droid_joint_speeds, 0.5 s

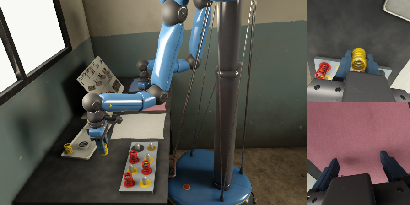R joints -36 4 97 0 -101 36, 390 10 830, 0 0 -100, 0 -100 0, 94. L joints 64 15 97 0 -112 -42, 274 606 908, 0 0 -100, 37 -93 0, 33. Torso joints 725. Base. Camera -333 1205 1545, 43 -77 -48, -89 -44 -9

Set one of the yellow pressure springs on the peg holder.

[0.00, 0.00, 0.00, 0.00, 0.00, 0.00, 0.00, 0.47, -0.09, 0.12, 0.00, -0.03, -0.48, 0.72, 0.000, 0.000, 0.000, 0.000]
